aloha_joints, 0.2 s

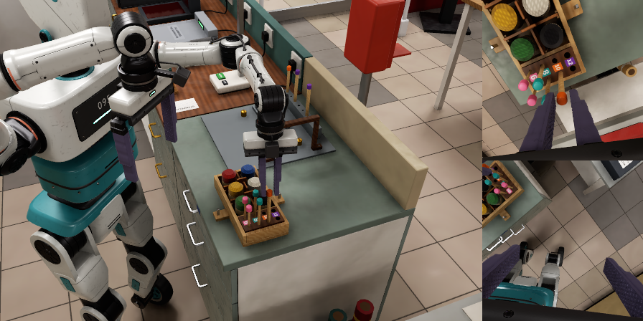R joints 152 25 -123 82 -37 100 -135, 410 -158 422, 0 0 -100, 0 -100 0, 128. L joints 96 25 -89 76 96 -85 -7, 565 97 169, 9 -14 -99, 85 53 1, 22. Torso joints 400. Base. Camera 905 -733 1024, -35 68 -64, 89 45 -1
[1.683, 0.434, -1.558, 1.322, 1.670, -1.484, -0.126, 0.18, 2.656, 0.436, -2.146, 1.432, -0.648, 1.740, -2.358, 1.00, 0.400, 0.000, 0.000, 0.000]

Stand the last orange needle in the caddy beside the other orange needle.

[1.693, 0.433, -1.552, 1.318, 1.676, -1.496, -0.127, 0.22, 2.656, 0.436, -2.146, 1.433, -0.647, 1.740, -2.358, 1.00, 0.400, 0.000, 0.000, 0.000]
